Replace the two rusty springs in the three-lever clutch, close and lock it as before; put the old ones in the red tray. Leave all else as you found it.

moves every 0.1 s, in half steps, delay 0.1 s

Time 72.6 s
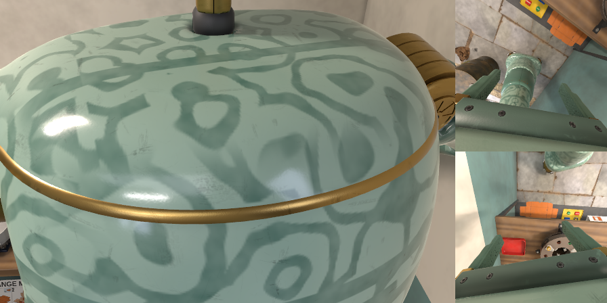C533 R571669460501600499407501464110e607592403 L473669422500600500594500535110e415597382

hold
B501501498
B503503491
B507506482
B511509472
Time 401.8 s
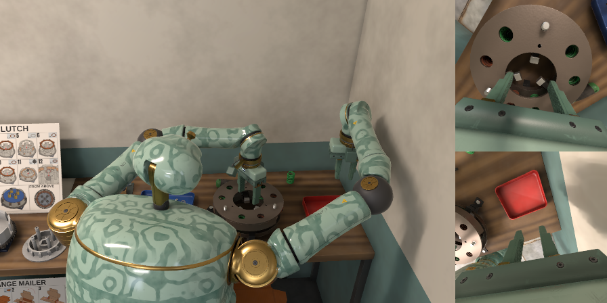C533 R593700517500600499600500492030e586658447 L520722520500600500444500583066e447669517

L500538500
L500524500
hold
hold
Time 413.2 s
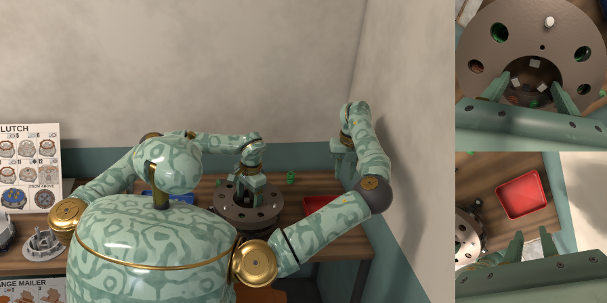C533 R593700518500600499600500492030e586658447 L520727520499600500444500583078e448673518

L499470498
L499470498
L499468496
L497464497
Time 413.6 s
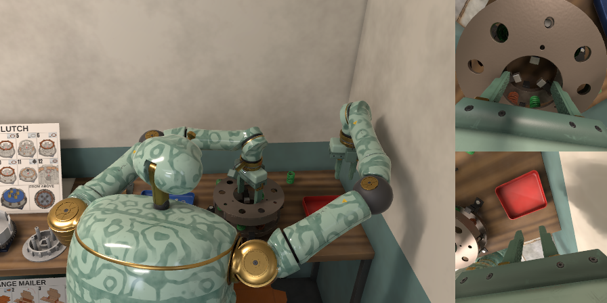C533 R593700518500600499600500492030e586658447 L520723520499600500444500583078e448670517

L497460499
L499462498
L499474496
L499484496
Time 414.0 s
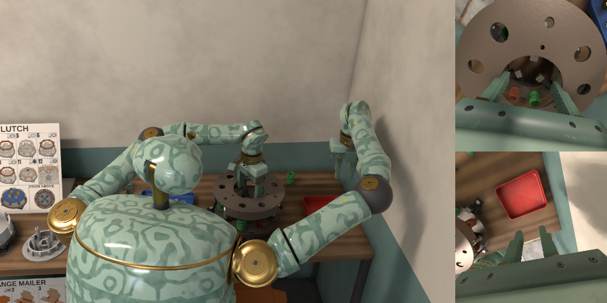C533 R593700518500600499600500492030e586658447 L520717520499600500444500583078e448667515

hold
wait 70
L489474499
L478460503
L456462508e461484521
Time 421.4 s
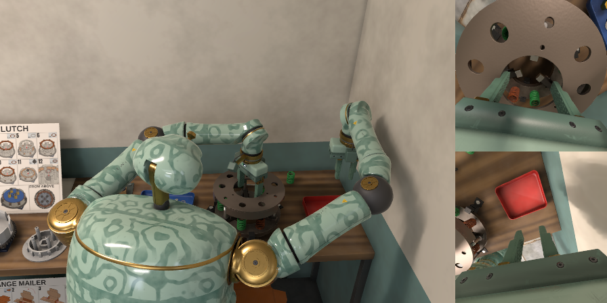C533 R593700518500600499600500492030e586658447 L520716520499600500444500583078e448666516

R490498495500504500503 L439476512
R447508486500524500500 L427484515
R403518473500546500503 L427484513
R379522464500558500500 L426482512
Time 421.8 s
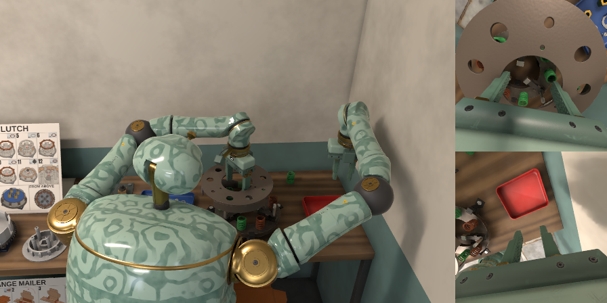C533 R589701517500600499599500486033e587659446 L509712523500600500444500583078e436664522

R374524463500560500503 L428482511
R374526463501560502500 L429482515
R374526463501560502504 L429482515
R374524463501560502500 L428482513
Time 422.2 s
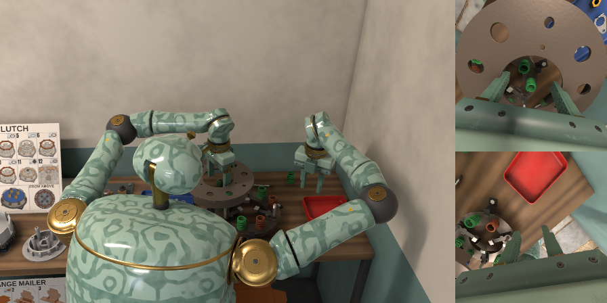C533 R561707509500600499582499442043e589664444 L492711527500600500444500583078e418662528

R372524464499560503503 L428482513
R372524464499560503500e484502547 L428484513
R381524465499556503500 L427484513
R425514476499536503500 L417482517
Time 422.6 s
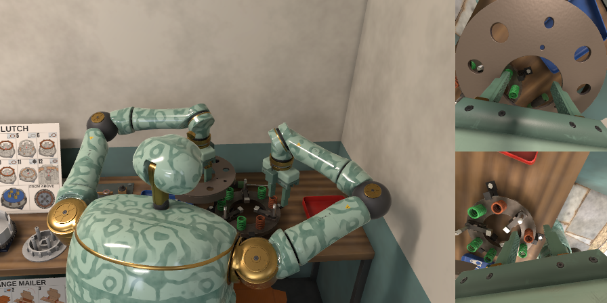C533 R538712503501600499554499416046e587664451 L479709529500600500444500583078e407662529

R471504488 L409480519
L405480518
L403480519
L401480520
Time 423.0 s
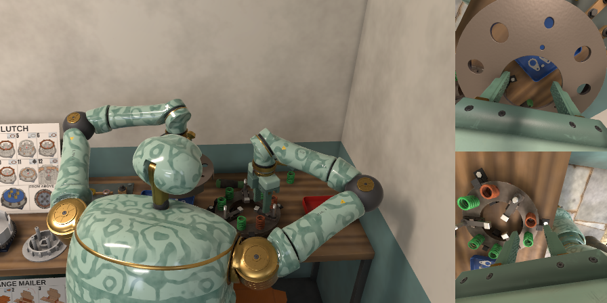C533 R529714500500600498540499409046e585665456 L461708533500600500444500583078e389662528

L403482519
L413482516
L421482515
L425482516
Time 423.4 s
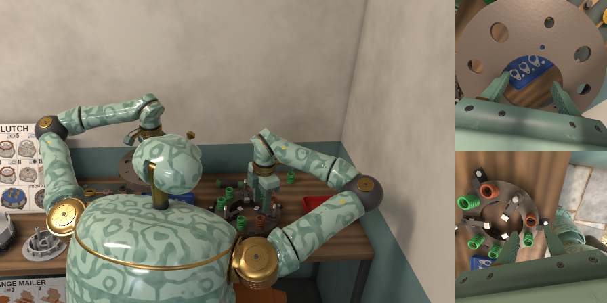C533 R529714500499600498541499409046e585665456 L439706538500600500444500583078e368663520

L425482516
L425482514
R499498496 L427482513
L427482513
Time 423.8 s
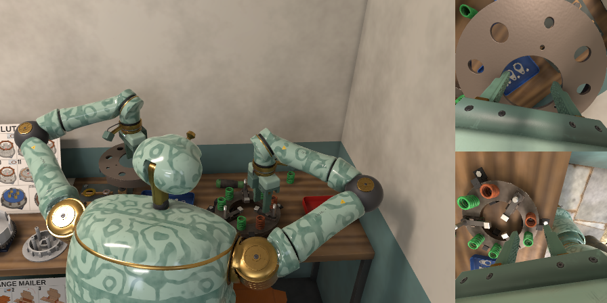C533 R529714500499600498541499409046e585665456 L423704542500600500444500583078e357664513

L427482515
L427482515
L431484514
L456486508
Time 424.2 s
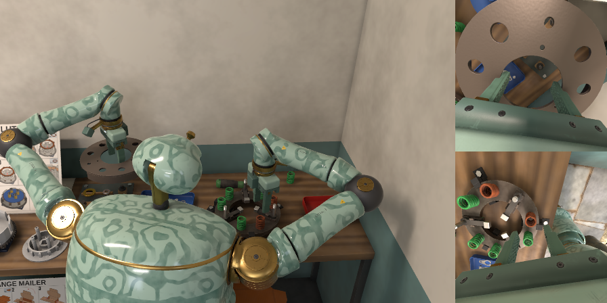C533 R528714500499600498541499409046e585665456 L410703545500600500444500583078e350666508

hold
hold
hold
hold
